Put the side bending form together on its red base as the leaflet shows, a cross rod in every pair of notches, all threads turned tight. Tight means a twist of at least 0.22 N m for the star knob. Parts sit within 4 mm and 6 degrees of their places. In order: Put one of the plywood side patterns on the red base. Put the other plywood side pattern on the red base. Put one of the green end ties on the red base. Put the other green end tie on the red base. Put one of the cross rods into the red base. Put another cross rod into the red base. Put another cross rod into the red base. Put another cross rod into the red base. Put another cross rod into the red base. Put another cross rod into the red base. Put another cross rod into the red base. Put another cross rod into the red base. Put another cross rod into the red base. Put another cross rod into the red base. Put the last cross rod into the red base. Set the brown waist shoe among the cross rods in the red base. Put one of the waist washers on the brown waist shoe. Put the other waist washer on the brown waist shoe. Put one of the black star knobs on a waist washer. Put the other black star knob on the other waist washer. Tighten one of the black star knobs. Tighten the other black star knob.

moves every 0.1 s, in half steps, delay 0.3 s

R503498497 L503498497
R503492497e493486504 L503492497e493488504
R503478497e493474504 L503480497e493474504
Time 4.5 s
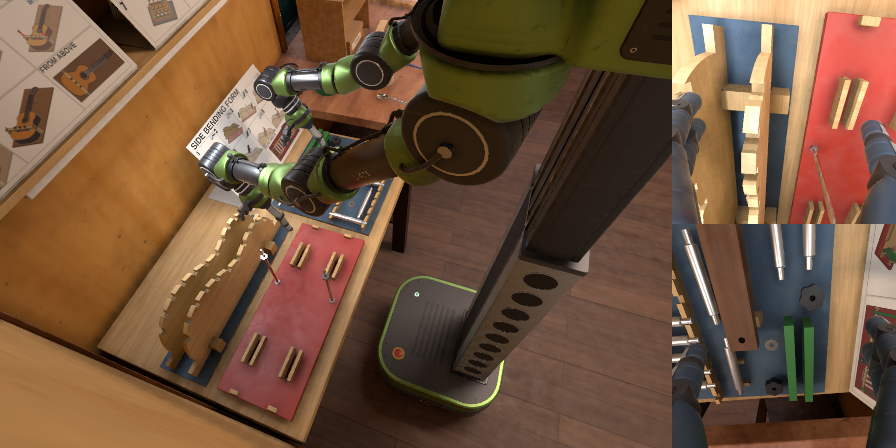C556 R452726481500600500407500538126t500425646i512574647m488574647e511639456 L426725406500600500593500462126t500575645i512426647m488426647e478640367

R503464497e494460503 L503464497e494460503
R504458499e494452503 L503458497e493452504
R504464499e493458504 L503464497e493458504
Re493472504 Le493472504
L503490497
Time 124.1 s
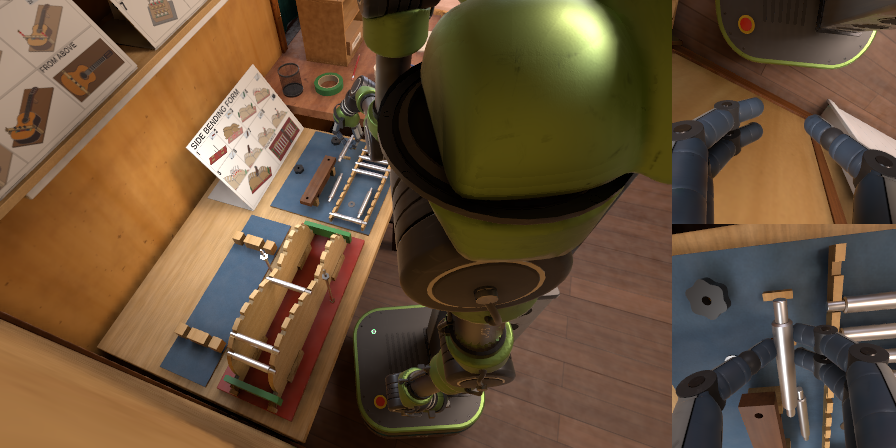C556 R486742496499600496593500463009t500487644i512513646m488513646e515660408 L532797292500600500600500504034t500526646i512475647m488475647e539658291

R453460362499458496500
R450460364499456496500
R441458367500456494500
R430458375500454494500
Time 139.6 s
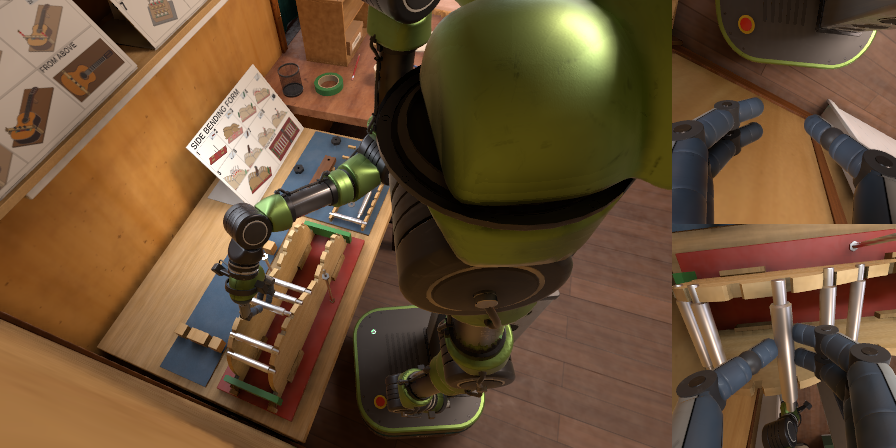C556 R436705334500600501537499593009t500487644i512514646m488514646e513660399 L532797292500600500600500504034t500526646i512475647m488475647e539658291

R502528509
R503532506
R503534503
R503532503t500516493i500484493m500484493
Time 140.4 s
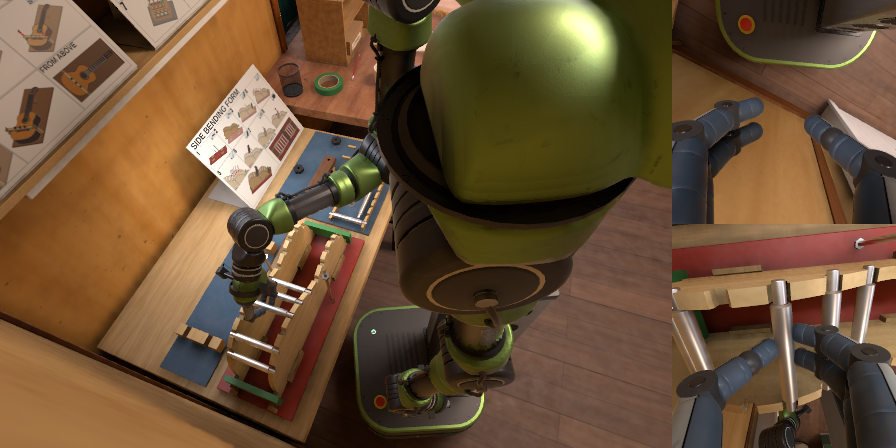C556 R437712335501600499537500593010t500487644i512514646m488514646e514660400 L532797292500600500600500504034t500526646i512475647m488475647e539658291

hold
hold
Rt500499500i500502500m500502500
Rt500498501
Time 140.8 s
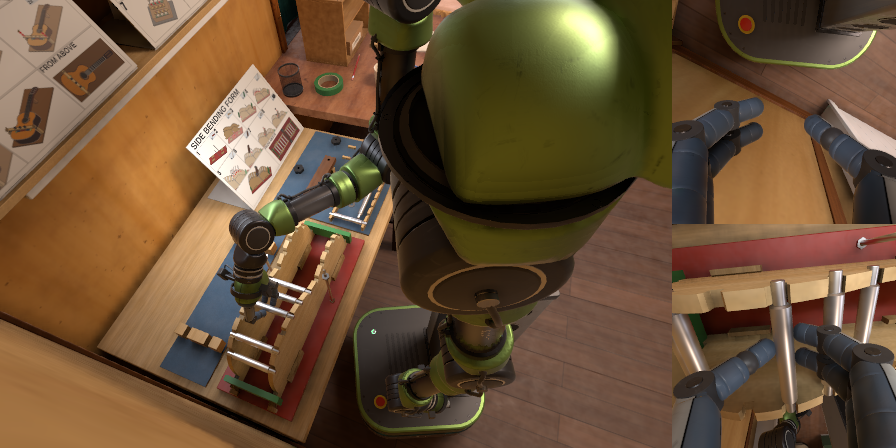C556 R437713335501600499537500593015t500484644i512516646m488516646e514660400 L532797292500600500600500504034t500526646i512475647m488475647e539658291

Rt500497501i500502500m500502500
Rt500497501
hold
Rt500498501
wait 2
R501484501
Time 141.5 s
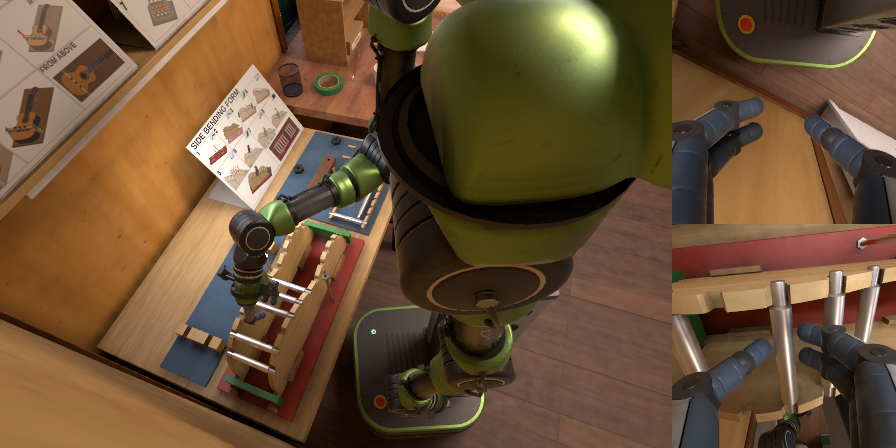C556 R437713335501600499537500593023t500479646i512519646m488519646e514660400 L532797292500600500600500504034t500526646i512475647m488475647e539658291

R501464501
R501434501
R503414506t500501499i500501500m500501500
R517420533501500499500t500504499i500498500m500498500
R533444567506500497500t500502500i500499501m500499501
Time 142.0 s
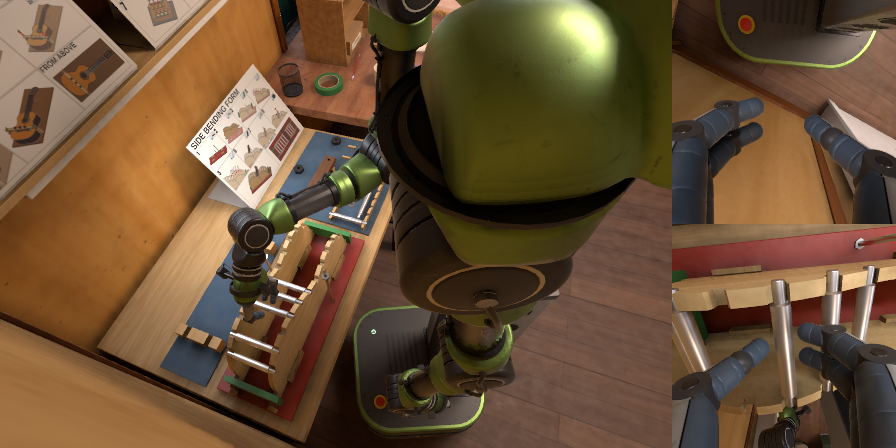C556 R437709335501600499537500593023t500479646i512519646m488519646e514660400 L532797292500600500600500504034t500526646i512475647m488475647e539658291

R550482600510500496500t500504499i500498500m500498500
R558512618512500495500t500507498i500495499m500495499
R563534626512500495500t500499500i500499500m500499500
R564542631512500495500i500501500
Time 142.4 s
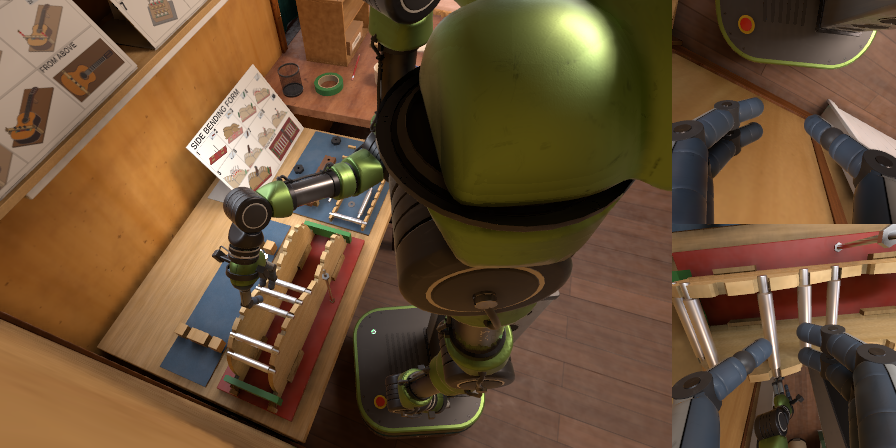C556 R440699343502600501537498593020t500482645i512519647m488519647e518660403 L532797292500600500600500504034t500526646i512475647m488475647e539658291

R564546631513500496500m500502501
R561546630513502496500
R554548632514502495500m500501500
R543550634514502495500
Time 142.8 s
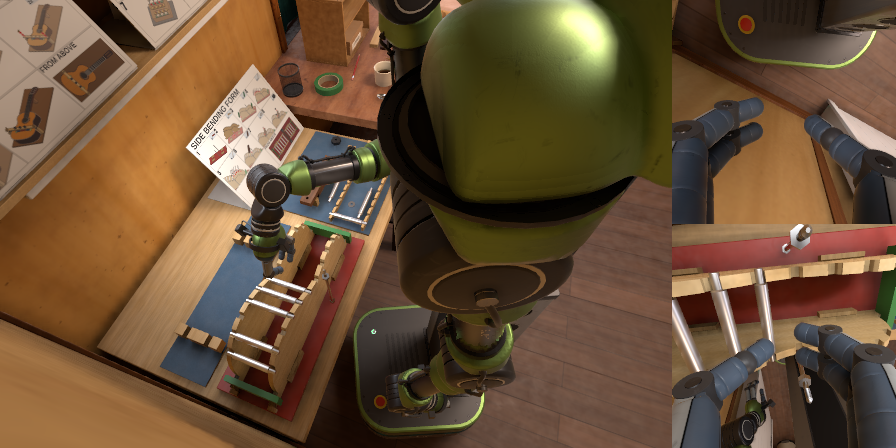C556 R450704364504600507537492593019t500482645i512518646m488517647e533658408 L532797292500600500600500504034t500526646i512475647m488475647e539658291

R516550637514500495500
R493548638514500495500
R480544642513500496500
R482542644513500496500
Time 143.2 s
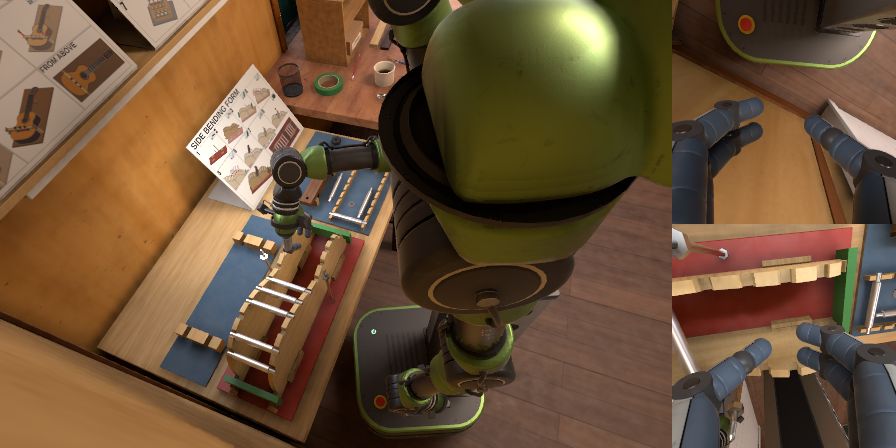C556 R457712385507599514537485592020t500481645i512519646m488518647e545656405 L532797292500600500600500504034t500526646i512475647m488475647e539658291

R501540644513500496500
R520538644512500495500
R541538641512500495500
R555536639510500496500
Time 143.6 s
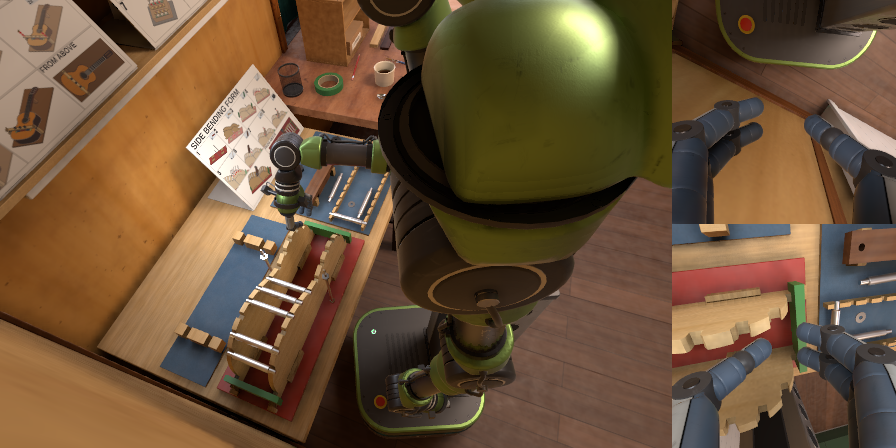C556 R455719407509598520537478590020t500481645i512519646m488518647e541657397 L532797292500600500600500504034t500526646i512475647m488475647e539658291

R566536635511500498500
R573536631511500498500
R579538626512500495500
R585538620512500495500
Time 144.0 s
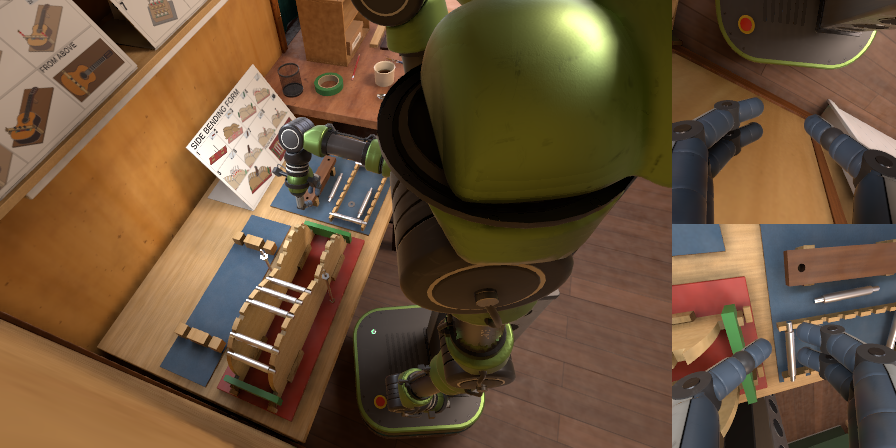C556 R462725429511596524537474589020t500481645i512519646m488518647e537657390 L532797292500600500600500504034t500526646i512475647m488475647e539658291

R595540614513502494500
R602542607513502494500
R610544597514500495500
R613548589514500495500
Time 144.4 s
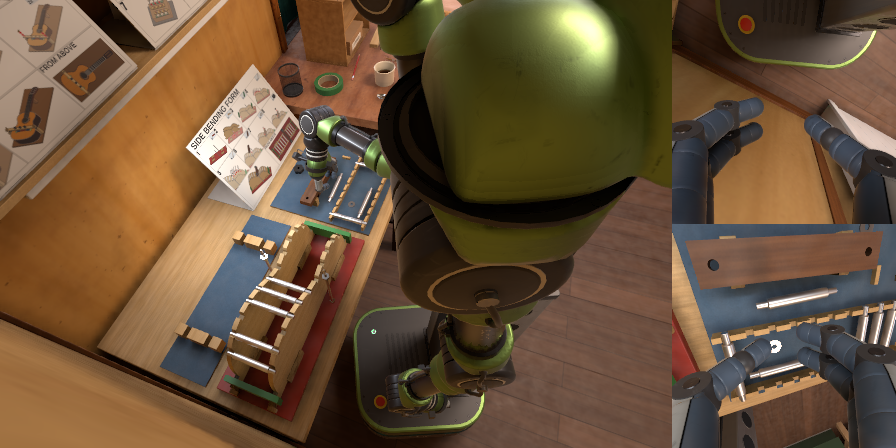C556 R475731449512595529536468588020t500481645i512519646m488518647e531657385 L532797292500600500600500504034t500526646i512475647m488475647e539658291

R610550586516500494500
R599548583515500492500
R576540572513500494500
R551528556
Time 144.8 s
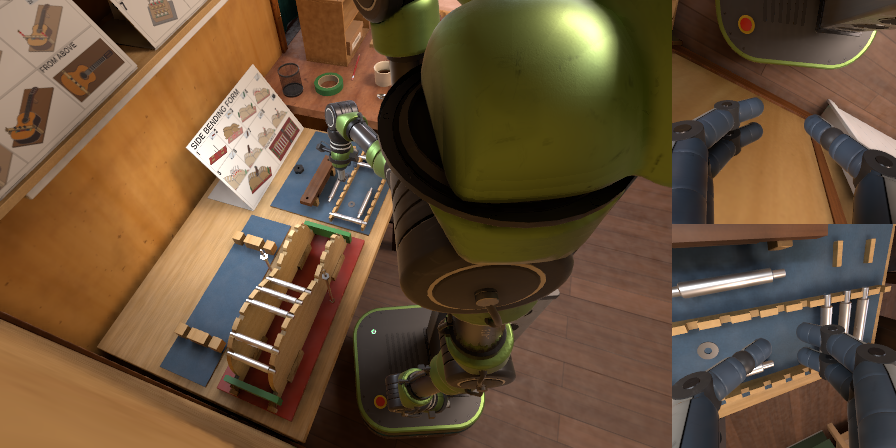C556 R492738463514592535536462585020t500481645i512519646m488518647e524658383 L532797292500600500600500504034t500526646i512475647m488475647e539658291

R528516537
hold
hold
hold
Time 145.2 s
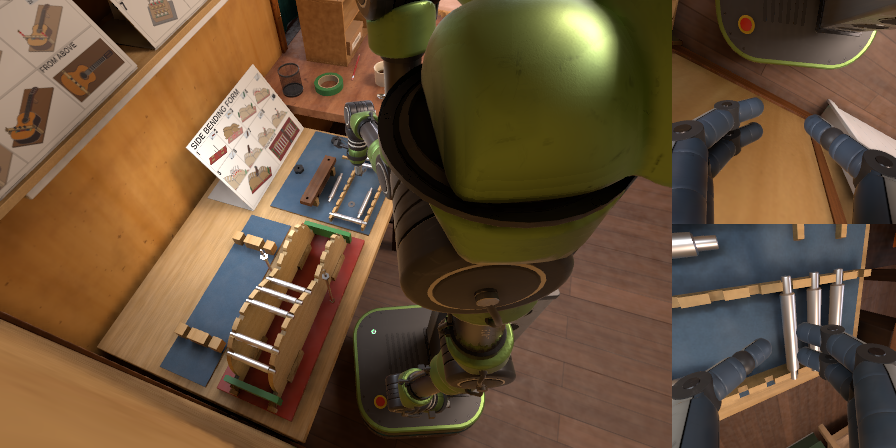C556 R502744473516590540535457583020t500481645i512519646m488518647e520659386 L532797292500600500600500504034t500526646i512475647m488475647e539658291

hold
R501510501501502499500
R503522506
R505536512
R506544516
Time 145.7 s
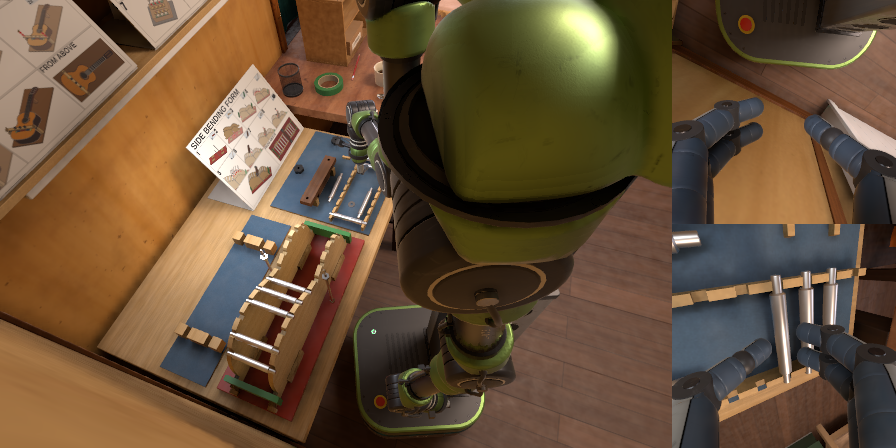C556 R503744474517590541535456583020t500481645i512519646m488518647e520659387 L532797292500600500600500504034t500526646i512475647m488475647e539658291

R506542516
R506534513
R505520509
hold
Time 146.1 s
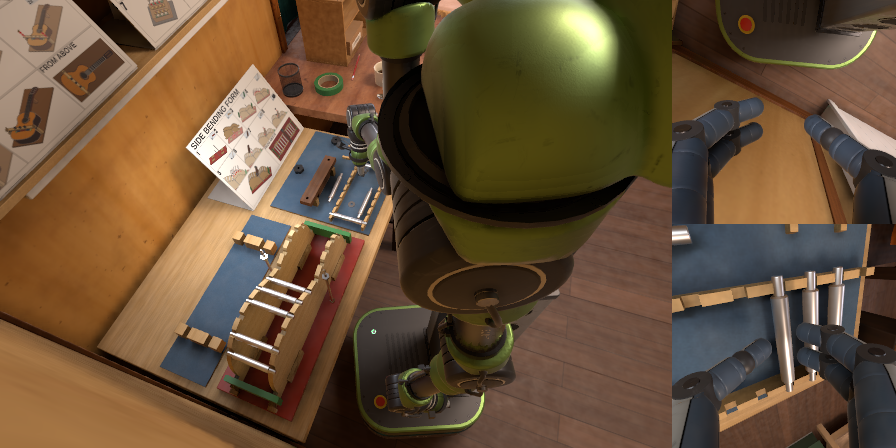C556 R503750476517590541535456582020t500481645i512519646m488518647e519660391 L532797292500600500600500504034t500526646i512475647m488475647e539658291

hold
R500500500
hold
hold
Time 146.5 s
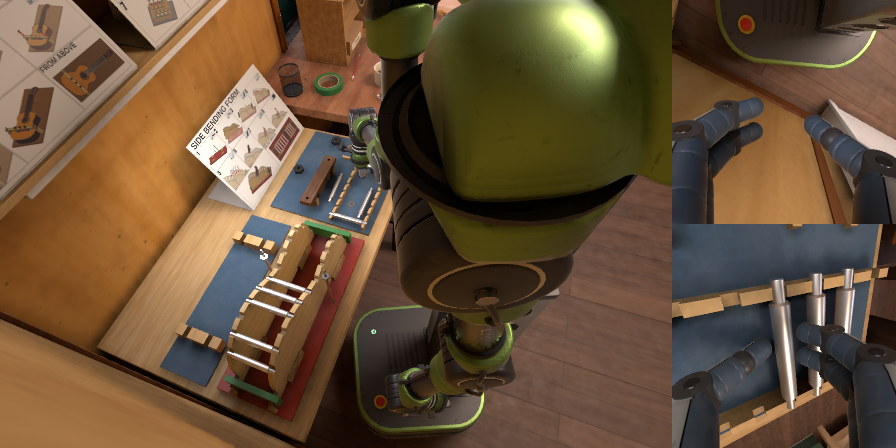C556 R504753478518590541535456582020t500481645i512519646m488518647e518660393 L532797292500600500600500504034t500526646i512475647m488475647e539658291

Rt500504500i500496500m500495500
hold
Rt500504500i500496500m500495500
Rt500504500i500496500m500496500
Rt500501500i500501500m500499499
Rt500510496i500493498m500491497
Rt500519491i500486494m500484493
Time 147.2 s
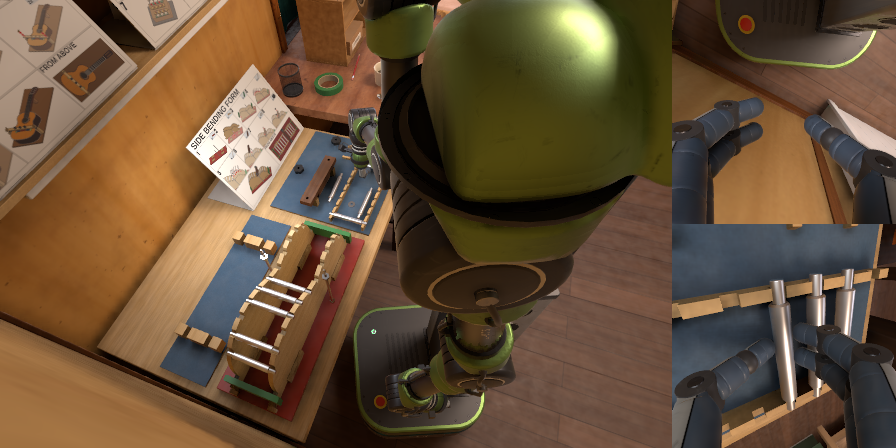C556 R504753478517590541535456582013t500484645i512515646m488515647e518660393 L532797292500600500600500504034t500526646i512475647m488475647e539658291

Rt500522488i500482492m500481491
R500492500t500520490i500484493m500482492
R500480500i500483493
R495464488499500499500m500481492
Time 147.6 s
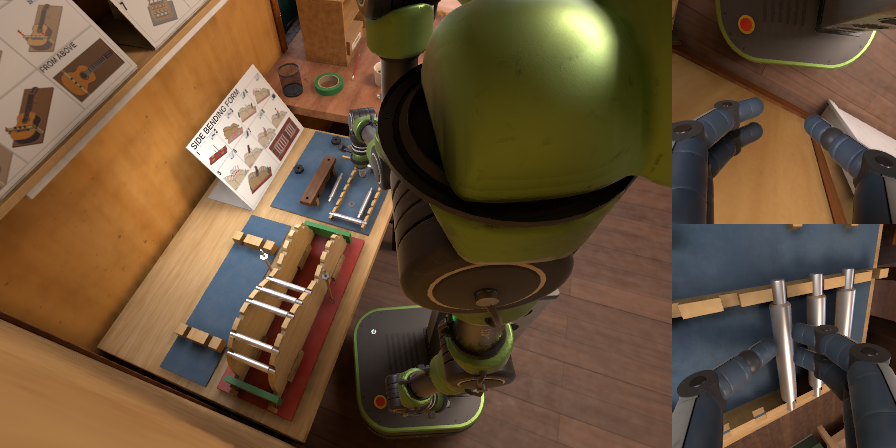C556 R504753478517590541535456582010t500487644i512514646m488514647e518660393 L532797292500600500600500504034t500526646i512475647m488475647e539658291

R483450467497500500500
R465440443496500501500
R442438423493500504500
R421440415491500505500
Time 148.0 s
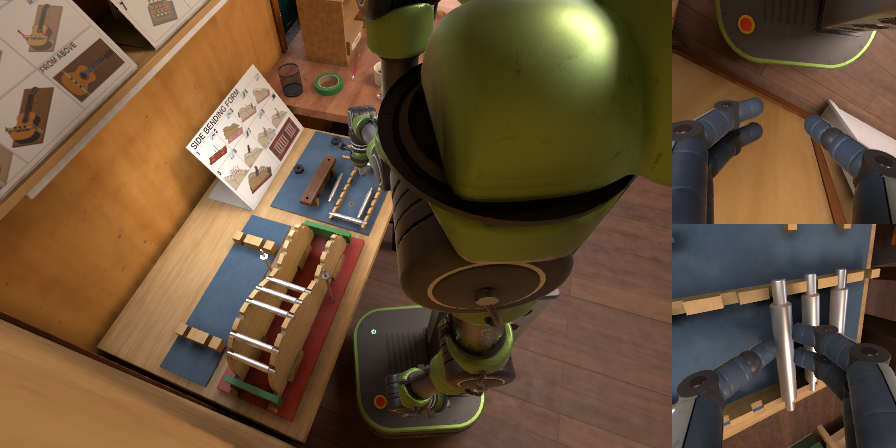C556 R503749476518590540535456583009t500487644i512514646m488513646e519659390 L532797292500600500600500504034t500526646i512475647m488475647e539658291

R402442416490500504500
R394446418490498504500
R391450415490498504500
R394456407491498505500
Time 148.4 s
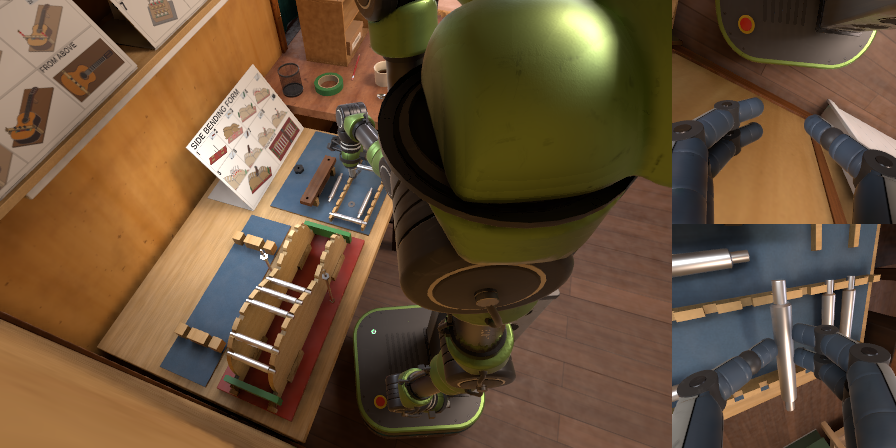C556 R492739464516591537536460584009t500487644i512514646m488513646e525658383 L532797292500600500600500504034t500526646i512475647m488475647e539658291

R400458399491500505500
R409460391491500505500
R417460384491500505500
R424462377491500505500
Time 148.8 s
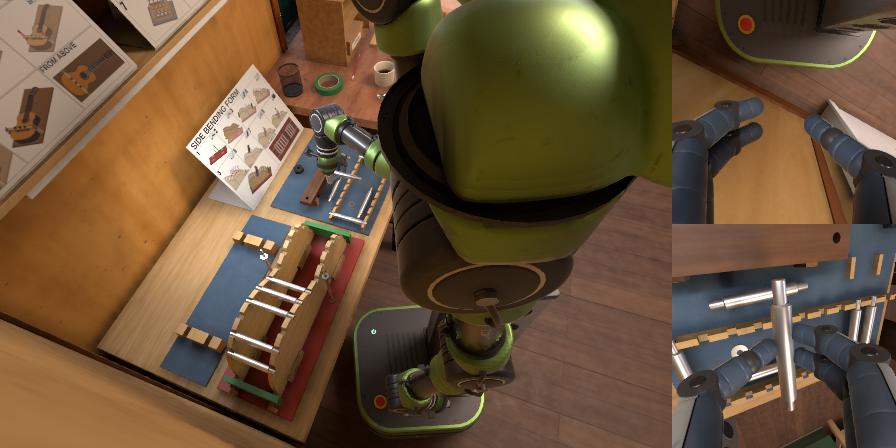C556 R475732450515593533536464586009t500487644i512514646m488513646e532657385 L532797292500600500600500504034t500526646i512475647m488475647e539658291

R431464373491500505500
R439464370490500504500
R449464366490498504500
R466462361490498504500
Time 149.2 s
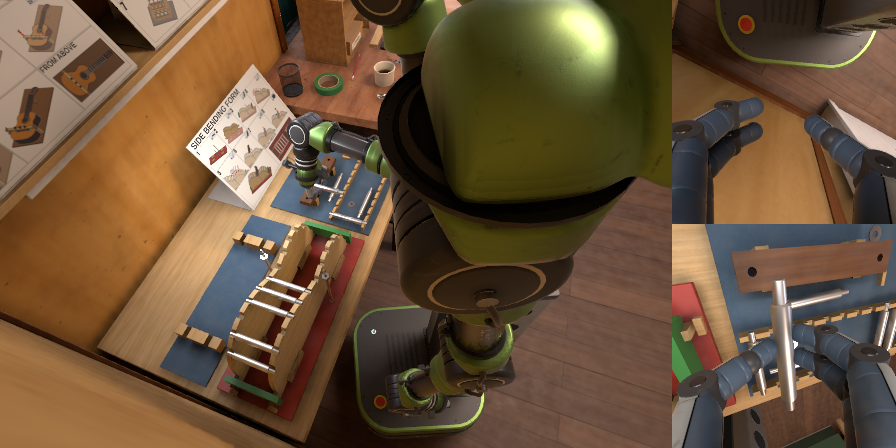C556 R463726431513595530537468587009t500487644i512514646m488513646e538657390 L532797292500600500600500504034t500526646i512475647m488475647e539658291

R487462361491500505500
R511460360491500505500
R529458363490500504500
R528454364490500504500
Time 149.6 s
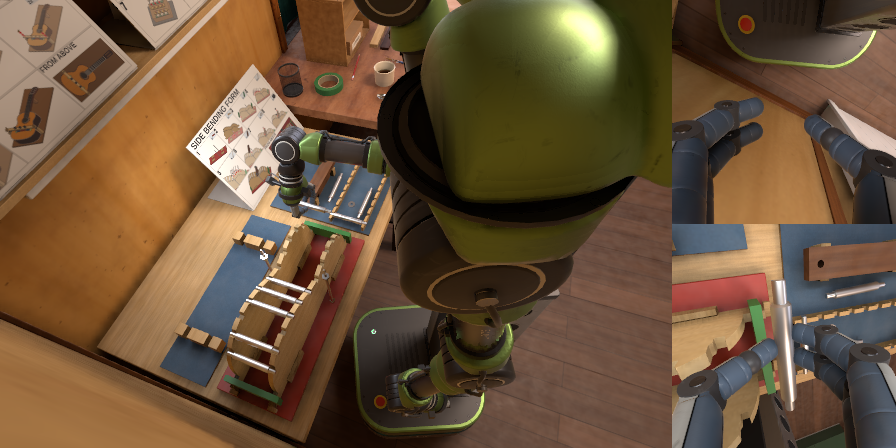C556 R456720410511596526537472589009t500487644i512514646m488513647e541657397 L532797292500600500600500504034t500526646i512475647m488475647e539658291

R509452367490500504500
R484450366488500505500
R461450368487500504500
R447456367487500504500
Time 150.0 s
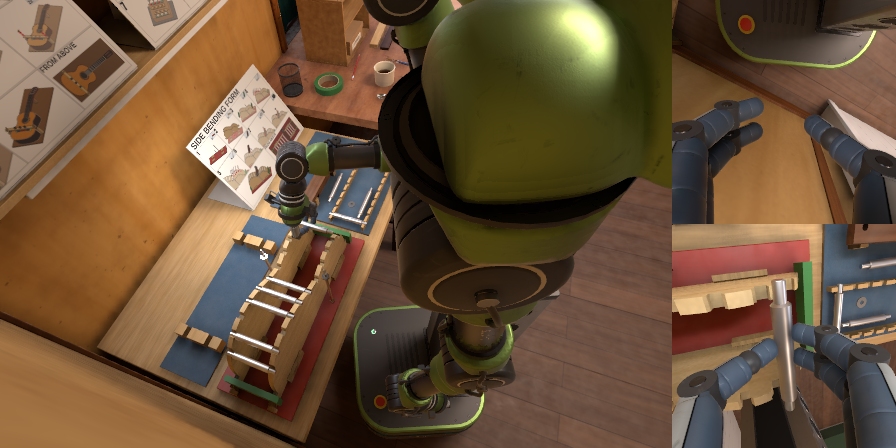C556 R460713389509597522537476590009t500487644i512514646m488513647e546655407 L532797292500600500600500504034t500526646i512475647m488475647e539658291

R441464367489500502500
R439474367490500504500
R439482364490500504500
R439488364488500505500
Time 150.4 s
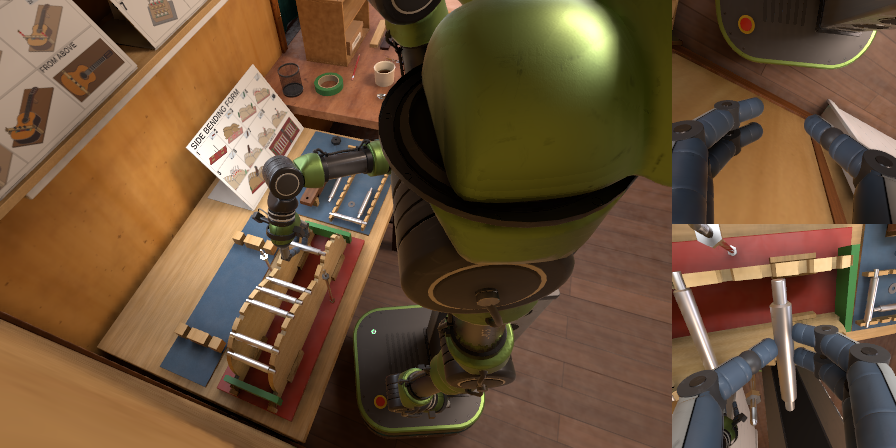C556 R453706368507598517537482591009t500487644i512514646m488513647e534658409 L532797292500600500600500504034t500526646i512475647m488475647e539658291

R439490364488498505500
R440492368488498505500
R441494372490498504500
R449498390490500504500t500518492i500482492m500481491
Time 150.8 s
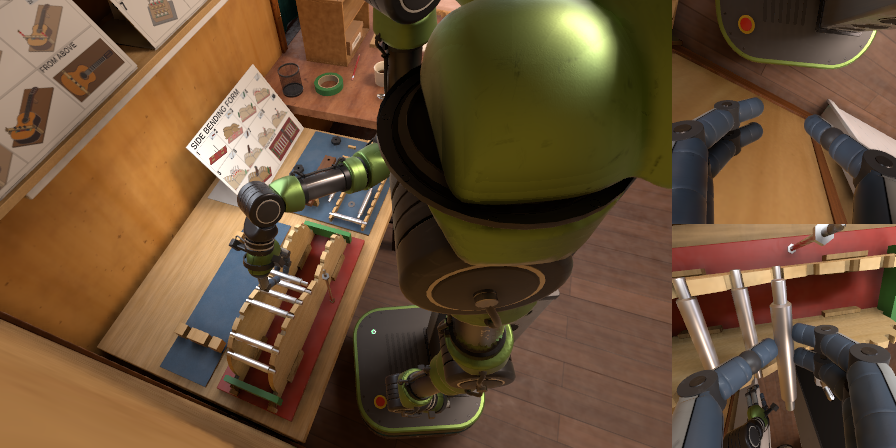C556 R443704347505599512537487592009t500487644i512514646m488513647e518660403 L532797292500600500600500504034t500526646i512475647m488475647e539658291

R460502414
R474504445
R489504473496500501500
hold
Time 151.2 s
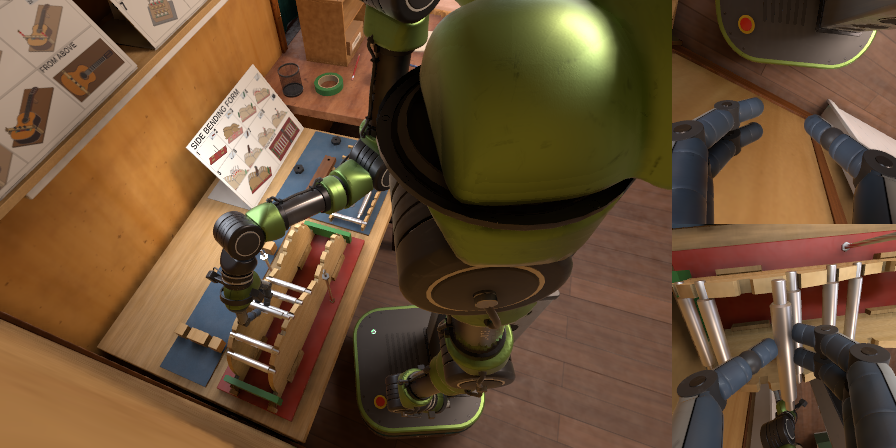C556 R434704328503600508537492593009t500487644i512514646m488513646e506659393 L532797292500600500600500504034t500526646i512475647m488475647e539658291

R501500499
hold
hold
R501508504
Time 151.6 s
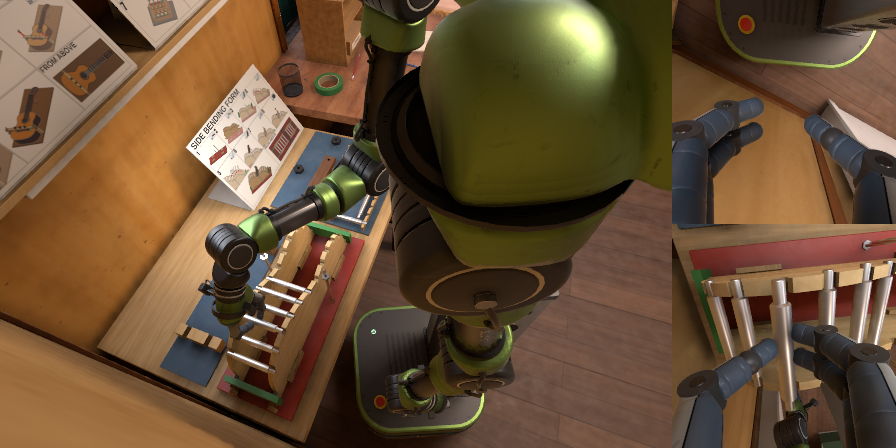C556 R433704324503600506537493593009t500487644i512514646m488513646e504659391 L532797292500600500600500504034t500526646i512475647m488475647e539658291

R502516509499498499500
R502524509
R504528507
R503530503
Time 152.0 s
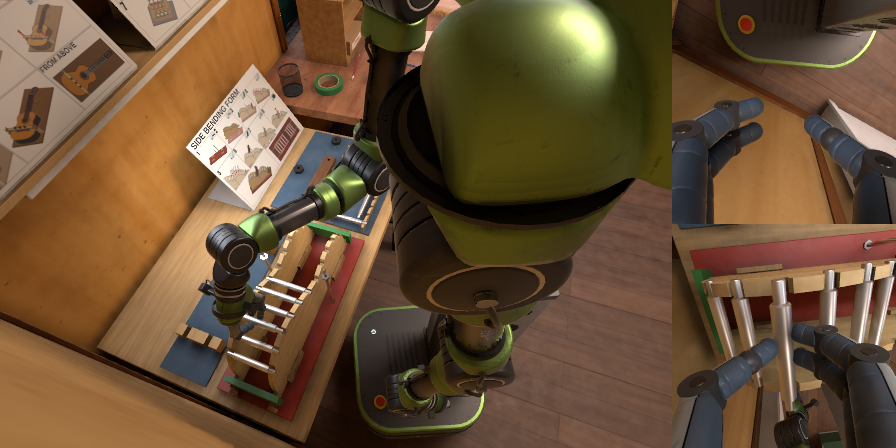C556 R433705325503600506537494593009t500487644i512514646m488513646e504659392 L532797292500600500600500504034t500526646i512475647m488475647e539658291

R503528503t500514494i500487494m500486494
R501520501t500505498i500495498m500495498
Rt500499500i500501500m500501500
Rt500498500i500502500m500502500
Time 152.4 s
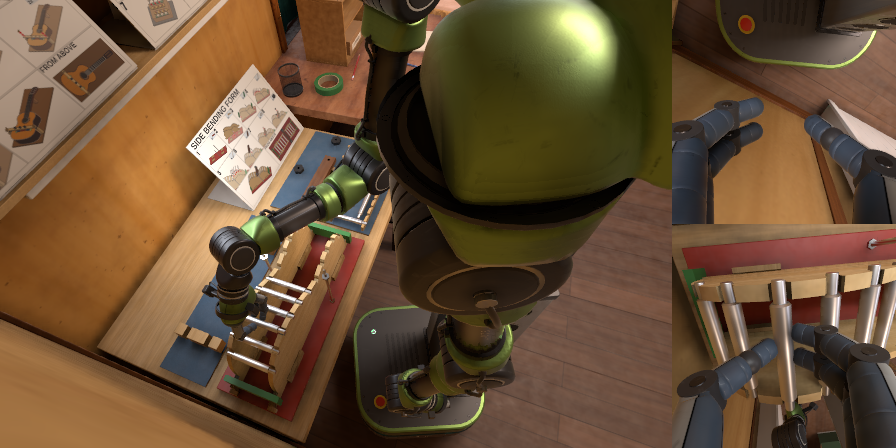C556 R433710325503600506536494593010t500487644i512514646m488513646e505659392 L532797292500600500600500504034t500526646i512475647m488475647e539658291

Rt500497500i500503500m500503500
Rt500497500i500503500m500503500
hold
Ri500502500m500503500
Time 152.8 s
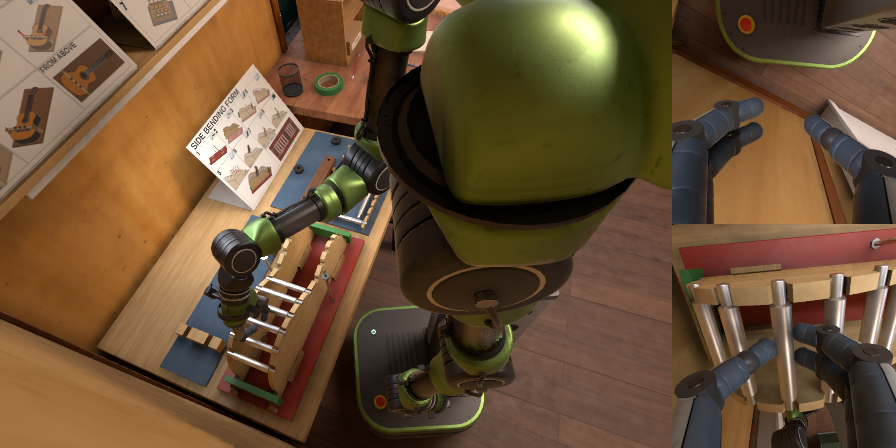C556 R433711325503600505536494593015t500484645i512516646m488516647e505659392 L532797292500600500600500504034t500526646i512475647m488475647e539658291

Rt500498500i500502500
Rt500498501
Rt500498501
hold
Rt500499500
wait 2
R501484501
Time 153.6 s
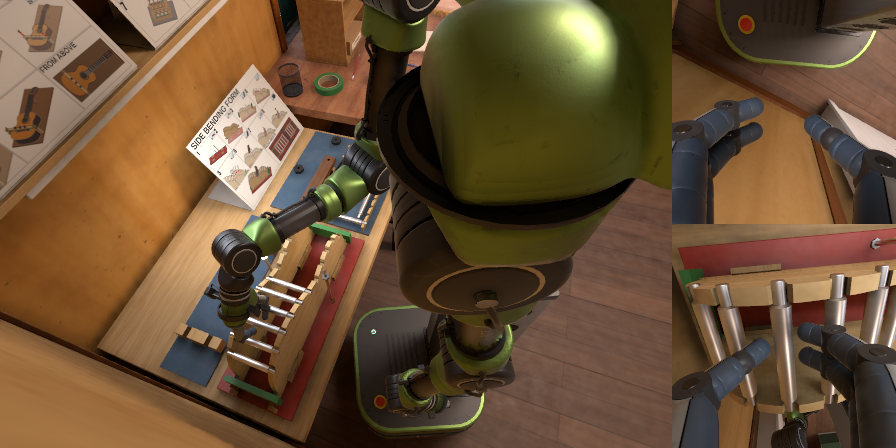C556 R433711325503600505536494593023t500479645i512519646m488519647e505659392 L532797292500600500600500504034t500526646i512475647m488475647e539658291

R500466503t500498500i500502500m500502500
R495444515499498501500
R487434536
R475448574496494501500
R464472606496492501500
R455492632496490501500
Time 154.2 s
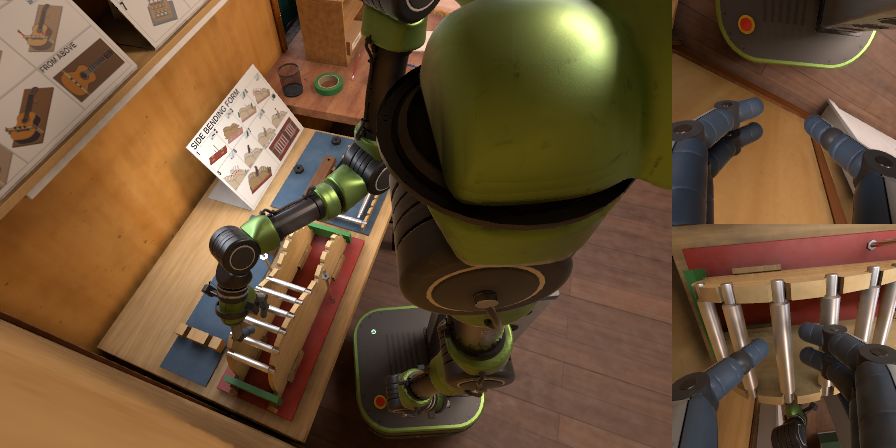C556 R432707326503600505536494593025t500478645i512521646m488521647e505659392 L532797292500600500600500504034t500526646i512475647m488475647e539658291

R453500642497490503500
R453502642497490503500
R455504635497490503500
R463504609497492503500
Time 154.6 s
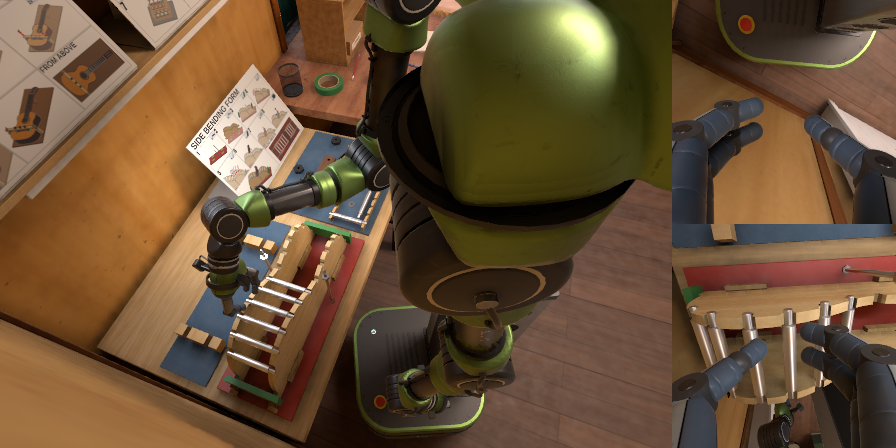C556 R426701342502600503532497595027t500477645i512521646m488521647e507660397 L532797292500600500600500504034t500526646i512475647m488475647e539658291

R473504581
R486500547
hold
R500498508
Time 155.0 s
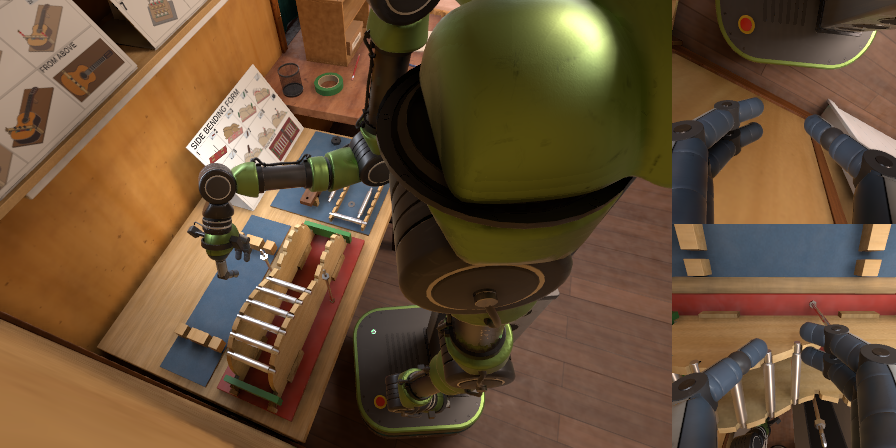C556 R419702362500600500527500596027t500477645i512521646m488521647e506660399 L532797292500600500600500504034t500526646i512475647m488475647e539658291

hold
hold
B499499500
B495496498
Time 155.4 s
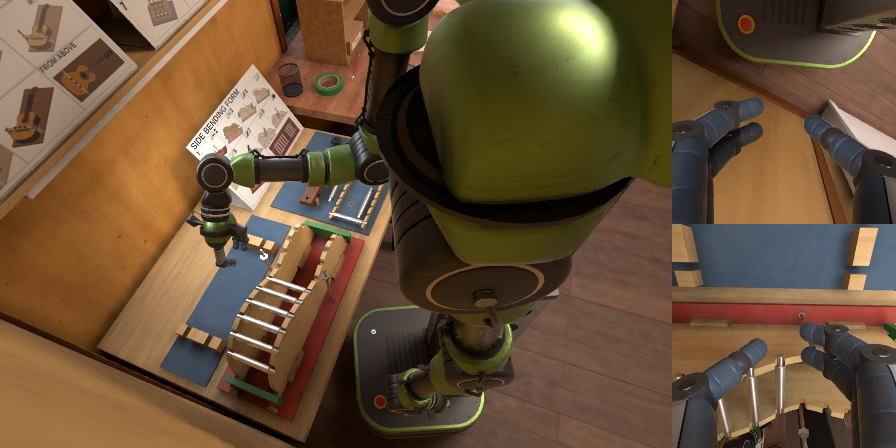C556 R418702367500600500527500596027t500477645i512521646m488521647e506660399 L532797292500600500600500504034t500526646i512475647m488475647e539658291

B487490495
B477483492
B467476490
B459470487
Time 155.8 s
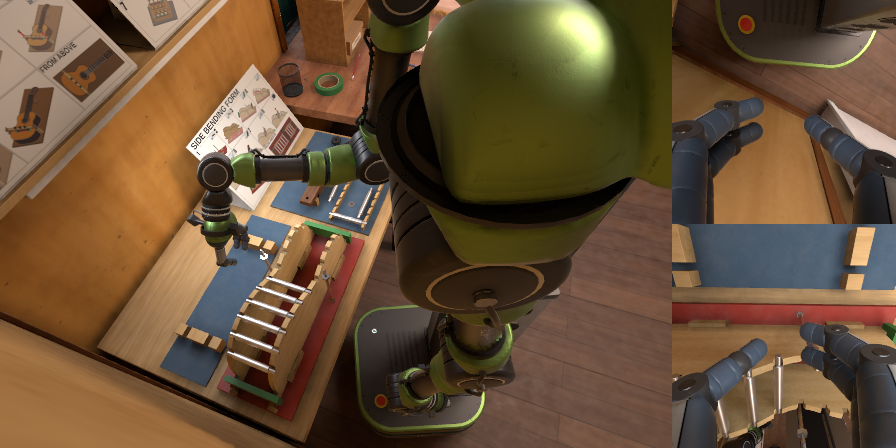C556 R419702369501600501527499596027t500477645i512521646m488521647e509660402 L533797293501600500600499503034t500526646i512475647m488475647e541658293

B453466485
B449463484
B447461483
B447461483
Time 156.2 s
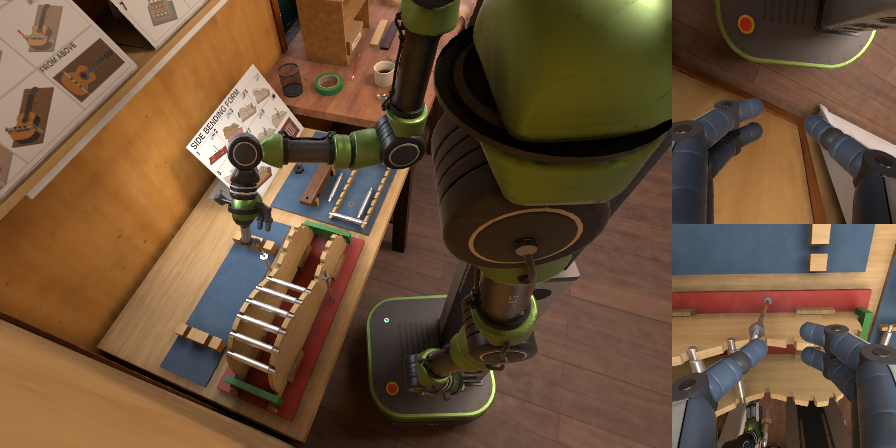C556 R437702386500600501531499595027t500477645i512521646m488521647e528660415 L548797306500600500600500500034t500526646i512475647m488475647e555658305

B448463483
B451466484
B457469486
B464473488
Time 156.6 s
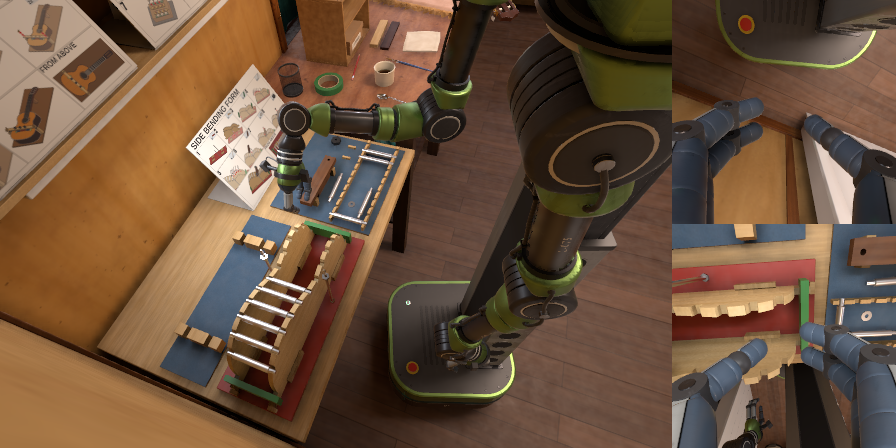C556 R459702406500600500535499594027t500477645i512521646m488521647e546660429 L566797321500600500600500495034t500526646i512475647m488475647e570658318

B472479491
B482487494
B492494497
hold
